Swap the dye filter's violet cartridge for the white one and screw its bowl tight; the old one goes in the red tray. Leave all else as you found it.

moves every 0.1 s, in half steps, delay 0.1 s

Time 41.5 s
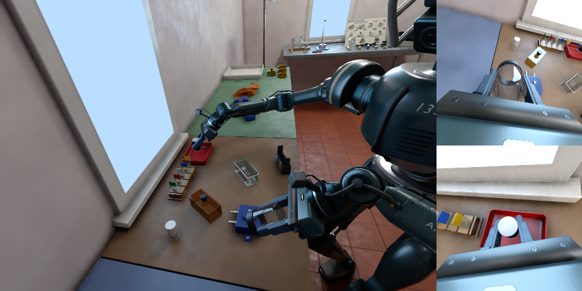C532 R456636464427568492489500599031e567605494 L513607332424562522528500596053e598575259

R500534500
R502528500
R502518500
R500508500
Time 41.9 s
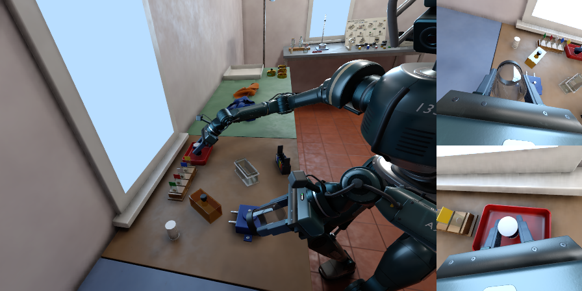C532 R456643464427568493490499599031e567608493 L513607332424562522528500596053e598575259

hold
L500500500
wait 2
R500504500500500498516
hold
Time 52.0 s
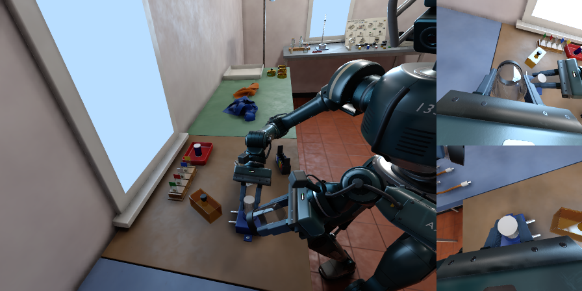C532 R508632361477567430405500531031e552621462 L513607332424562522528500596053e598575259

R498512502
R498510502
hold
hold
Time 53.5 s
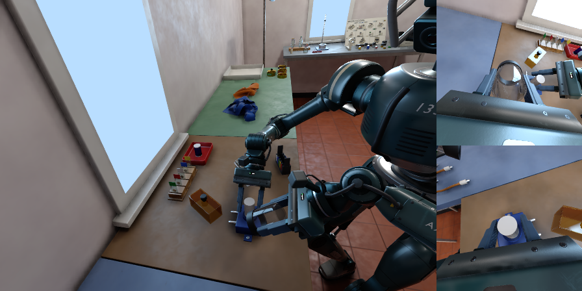C532 R508634361477567429405500531047e553621463 L513607332425562522528499596053e598575259

R504464522500502500500 L496506522498490482500
R504452534500506500500 L494506530496486474500
R496452544500512500500 L496508538494484470500
R487458554500520500523 L496510540494482468500
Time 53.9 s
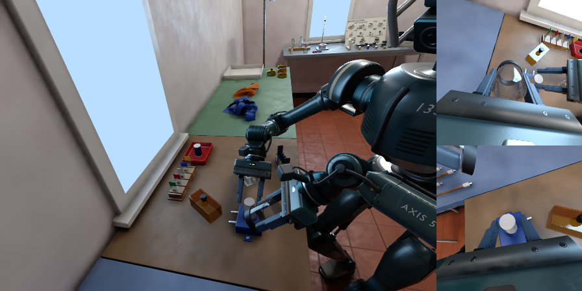C532 R509627365476567430406500533047e552619466 L512609337432572516521498598053e590572265

R477468564498528502500 L496510540494482466500
R469478570498534502500 L496510542494482466500
R467482574498538502500 L498510544496482466500
R467484574498540502500 L498512542500482466500
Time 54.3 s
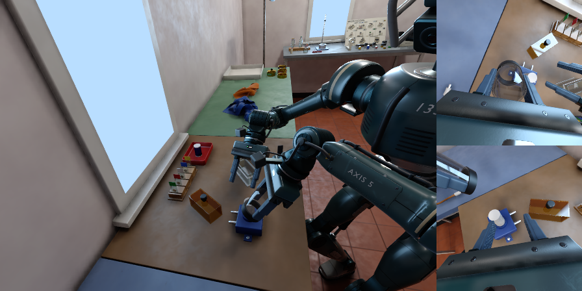C532 R504620379461566436414500551064e555615475 L511611346451587504507499600053e576567279

R467484574498540502500 L498512542502482468500
R467484576498538502500 L496514544502482468500
R467484576498538502500 L497514546502482466500
R469484574498538502500 L498516544504482468500
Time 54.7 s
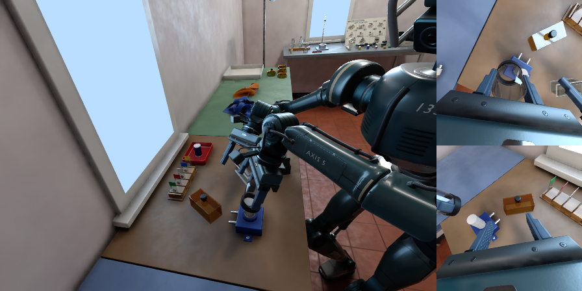C532 R497616395443564449433500574070e560612483 L510614355475597499493499600053e567567294

R473484566500534502500 L498524538504480472500
R477488554500528500500 L498536528502476478500
R486492536500520500500 L498552518502470486500
R492496522500510500500 L498564510502468494500
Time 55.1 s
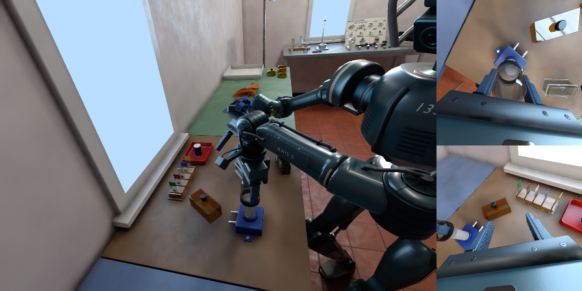C532 R491612410431563464454500589070e563610488 L510619364497600500477500597053e562570308

R496498508500504500500 L498566504502472498500e500530504
L498558500500478500500
L500544500500484500500
L500530500500492500500
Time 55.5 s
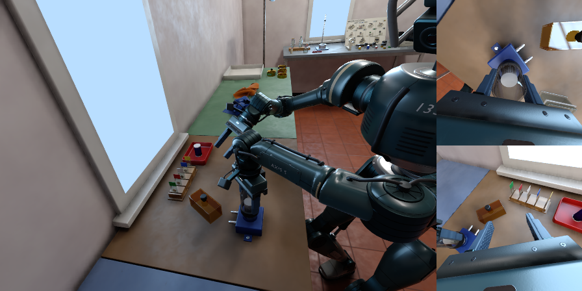C532 R490612412430563468458500591070e563609488 L510633365500600500457500590053e562576311

L500518500
L500508502
hold
hold
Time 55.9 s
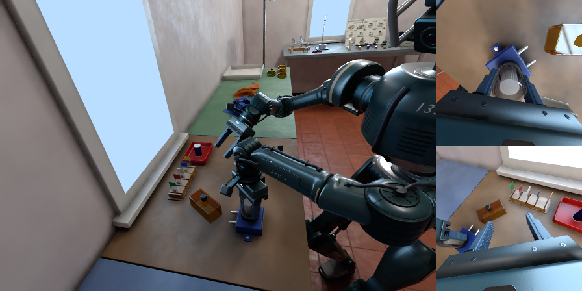C532 R490612412430563468458500591070e563609488 L510637365500600500454500589053e562579311

hold
L500506500500540500500
L500506500500582500500
L500506500500598500500
L500506500498598500500e500494500
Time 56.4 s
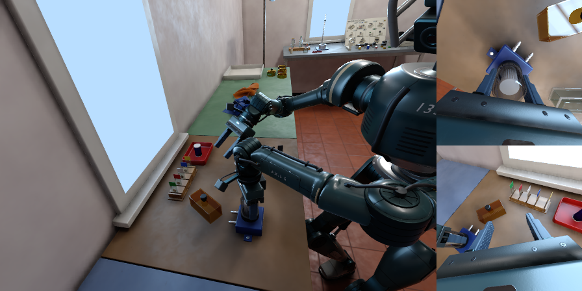C532 R490612412430563468458500591070e563609488 L510637365500600500490500600053e562579311

L500506500498598500500
L500506500498594500510
L500506500498560500500
hold
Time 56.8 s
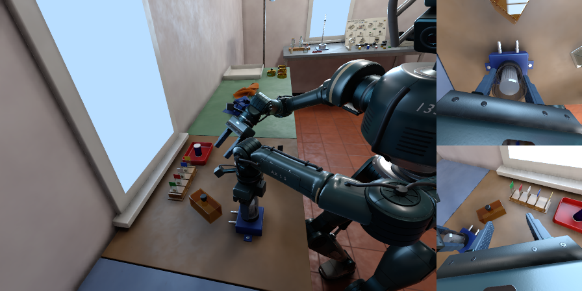C532 R490612412430563468458500591070e563609488 L510637365500600500555500584059e562578311

hold
L500498500500494500500
L498498500500454500500
L500500500500412500500e502498498
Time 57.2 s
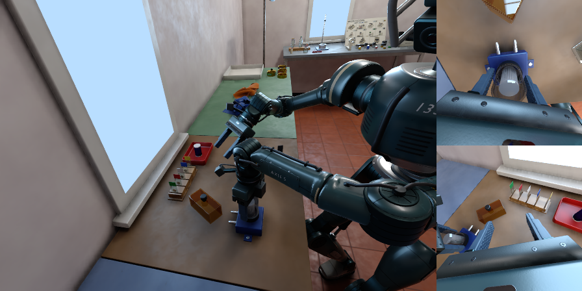C532 R490612412430563468458500591070e563609488 L510638365500600500553500585063e562578311

L500500500502394500500
L500498500502390502500
L500500500500388500500e500498500
L500500500500388500500
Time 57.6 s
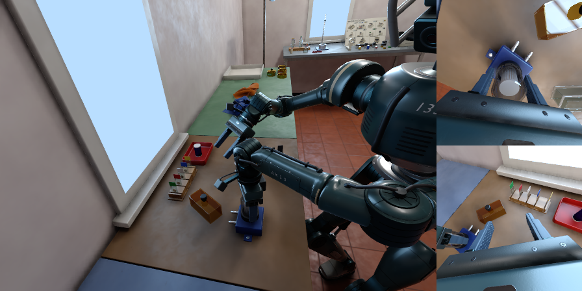C532 R490612412430563468458500591070e563609488 L510637365500600500476500597063e562579311

L500498500500390500500
L500500500502390500500
L500500500502390500500
L500500500500388500500e500502502
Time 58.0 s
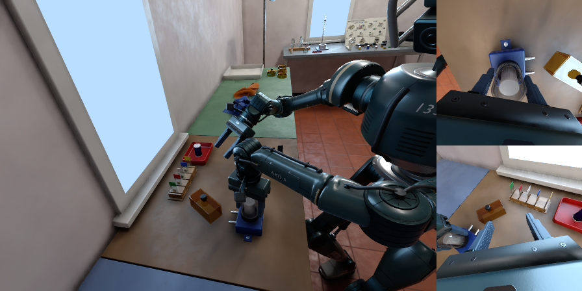C532 R490612412430563468458500591070e563610488 L510637365500600501412500547063e562579311

L500500500500388500500
L500500500500390500500
L500500500502390500500e500500498
L500500500502390500500
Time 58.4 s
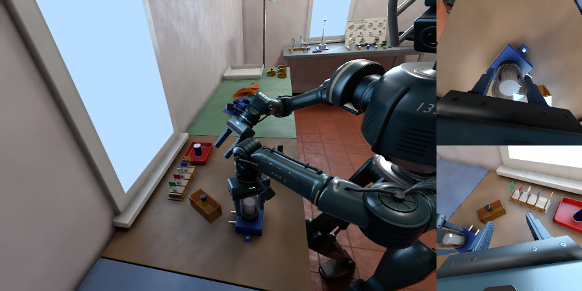C532 R490612412430563468458500591070e563609488 L510637365500600500406500466063e562581311

L500498498500390500500
L500498500500390500500
L500500502502390500500e502504498
L500502500502388500500
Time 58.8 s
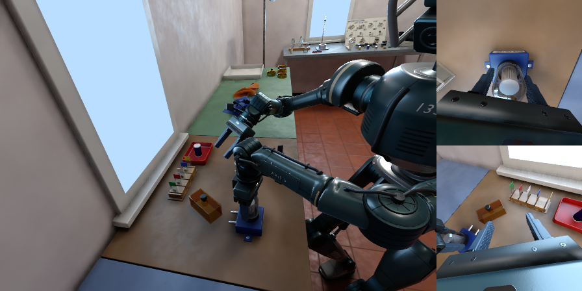C532 R490612412430563468458500591070e563609488 L510637365500600500462500407063e562581311

L500500498500388500500
L500500500500390500500
L500500500500390500500e500504502
L500500500502390500500
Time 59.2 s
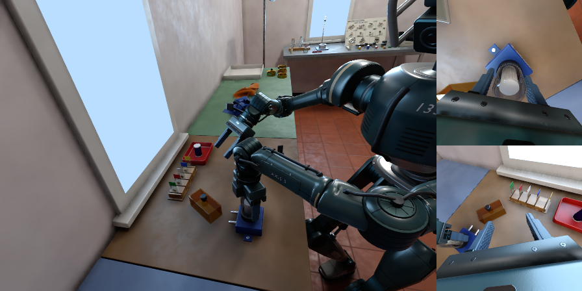C532 R490612412430563468458500591070e563609488 L510637365500600500544500410063e562583311

L500498500502390502500
L500500500500396500500e500502502
L500500500500436500500
L500500500500478500500
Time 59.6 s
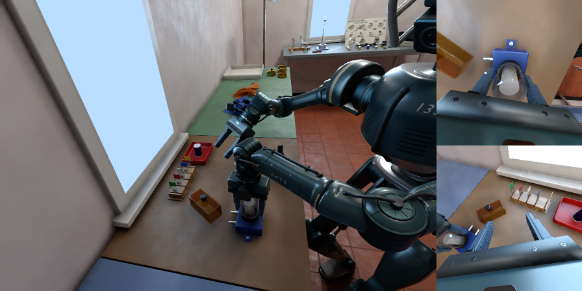C532 R490612412430563468458500591070e563609488 L510637365500600500594500466063e562584311

L500500500
L500500500500500500478
hold
hold
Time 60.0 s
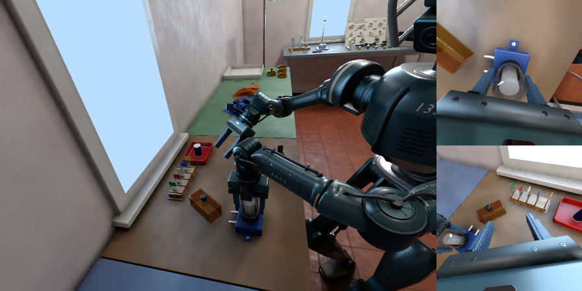C532 R490612412430563468458500591070e563609488 L510637365500600500595500470058e562584311

hold
hold
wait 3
L500500500500546500500
L500500500500592500500
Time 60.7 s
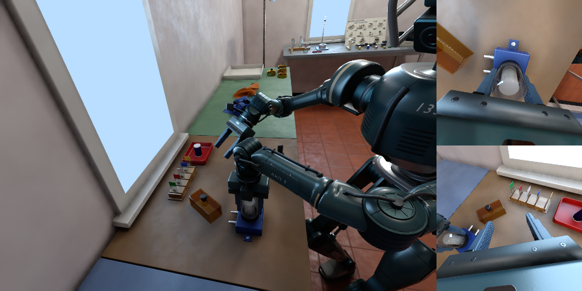C532 R490612412430563468458500591070e563609488 L510637365500600500595500470052e562584311

L500500500500610500500
L500500500500612500500e498490498
L500500500498610500500
L500500500498610500500
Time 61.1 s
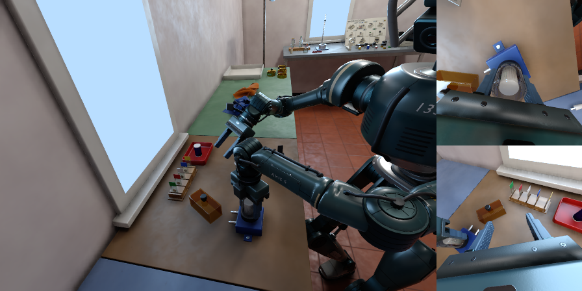C532 R490612412430563468458500591070e563610488 L510637365500600500548500412052e562583311

L500500500498610500500
L500500500498612500500e498490502
L498500500498612500500
L498500500498610500500
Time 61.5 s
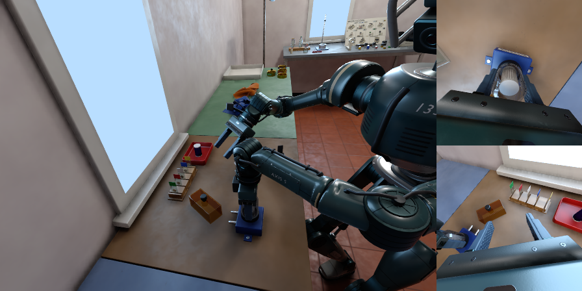C532 R490612412430563468458500591070e563609488 L510637365500600501467501405052e562582311

L498500500498610502500
L498500500498610502500e498492502
L498500500498612502500
L498500500498610502500
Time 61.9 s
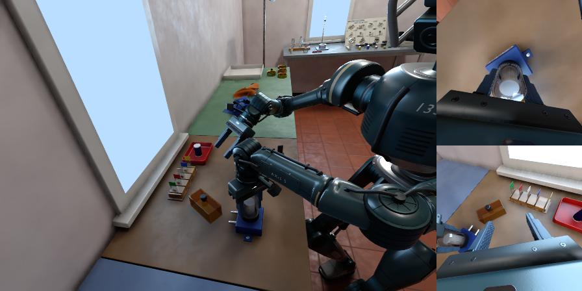C532 R490612412430563468458500591070e563609488 L510637365501600501408501461052e562581311

L498500500498610502500e498492502
L498500500498610502500
L498500500498612502500
L498500500498612502500
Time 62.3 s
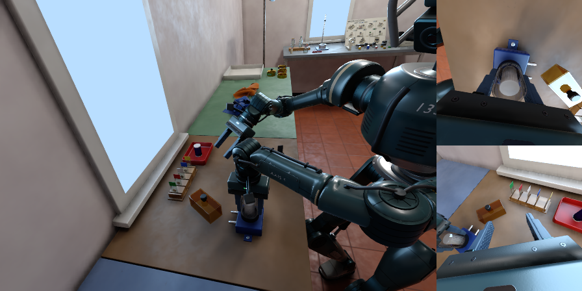C532 R490612412430563468458500591070e563609488 L510637365501600501409501542052e562580311

L498500500498610502500e500492500
L498500500500610504500
L498500500500610502500
L498500500500612502500
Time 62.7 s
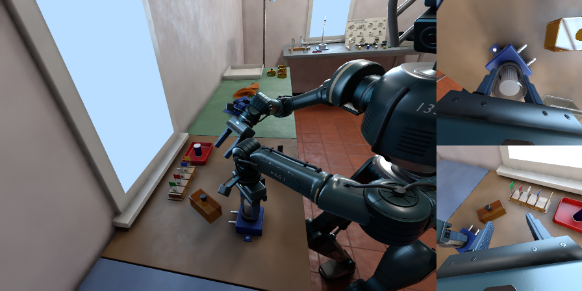C532 R490612412430563468458500591070e563609488 L510637365501600500470500595052e562579311

L498500500500612502500e498492500
L498500500500604502511
L498500500500564502500
L498498500500522502500
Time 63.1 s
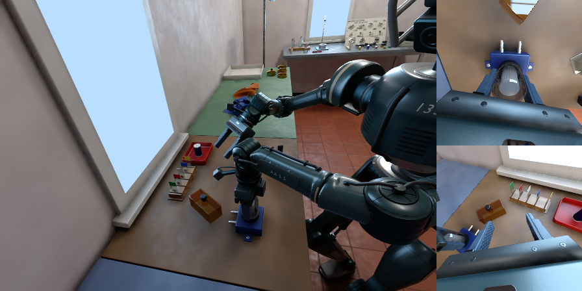C532 R490612412430563468458500591070e563609488 L510637365501600500549500587052e562578311

hold
L500500500500492500500
L500502500500454500500
L500500500500412500500
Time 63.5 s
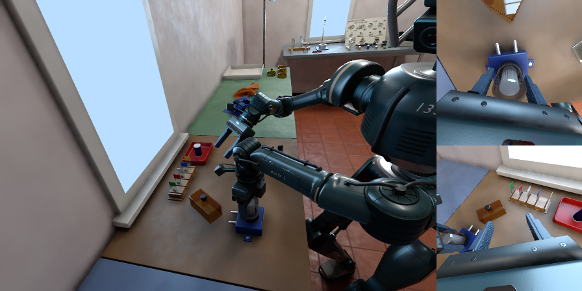C532 R490612412430563468458500591070e563609488 L510637365500600500556500583063e562578311

L500500500502392502500e500496496
L502500502502388502500
L500500500500390500500
L500500500500390498500
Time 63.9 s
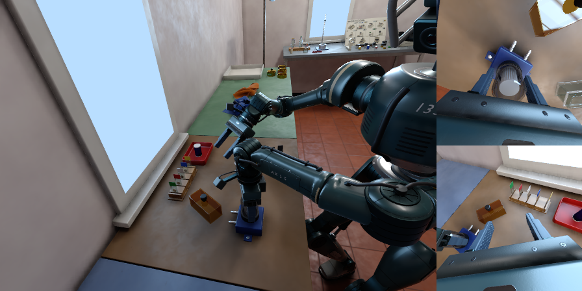C532 R490612412430563468458500591070e563610488 L510637365500600500485500599063e562578310

L500500500502390500500
L500500500502390500500e502500496
L500502500500388500500
L500500500500388500500
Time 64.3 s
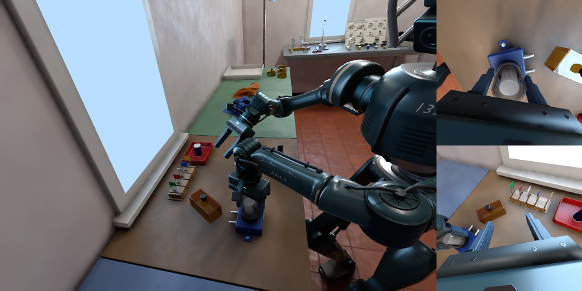C532 R490612412430563468458500591070e563609488 L510637365500600501417500556063e562579311

L500500500500390500500
L500500498500390500500e500502500
L500500502502390500500
L500500500502388500500
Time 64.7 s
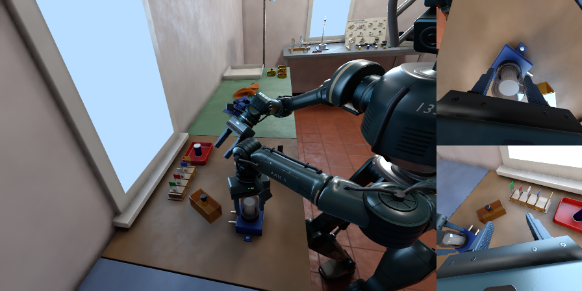C532 R490612412430563468458500591070e563609488 L510637365500600500403500476063e562580311

L500500500502388500500e502502496
L500500500500390500500
L500500500500390500500
L500500500500390500500
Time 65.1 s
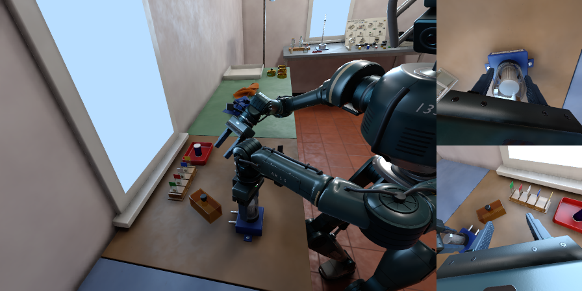C532 R490612412430563468458500591070e563610488 L510637365500600500454500411063e562581311

L500500500502390500500e500504500
L500500500502388500500
L500500498500388500500
L500500500500398500500
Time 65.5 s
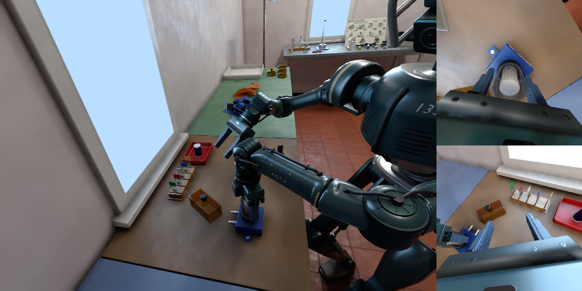C532 R490612412430563468458500591070e563610488 L510637365500600500535500406063e562582311

L500500502500436500500
L500500500500476500500e500498500
L500500500
L500500500500502500478
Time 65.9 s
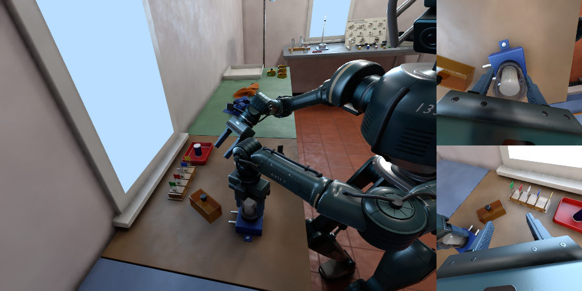C532 R490612412430563468458500591070e563609488 L510637365500600500576500434063e562584311

L500502500500502500500
hold
L500500500
hold
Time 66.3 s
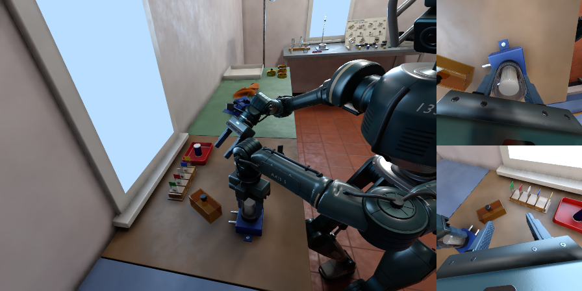C532 R490612412430563468458500591070e563609488 L510637365500600500575500434053e562583311

hold
L500500502500546500500
L500500502500592500500
L500500502500610500500e500488496
